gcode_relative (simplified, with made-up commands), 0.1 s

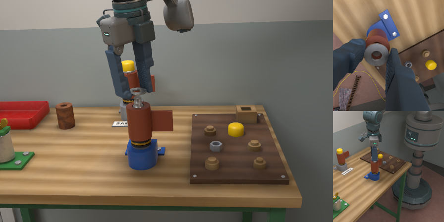R 721 186 159, -6 -9 -99, -50 -86 11, 38. Camera 424 831 399, 33 -86 -39, -94 -34 -5

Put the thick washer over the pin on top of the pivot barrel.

G91 G1 X-0.1 Y0.1 Z-1.2 A0.0 B0.0 C0.0 S28.4
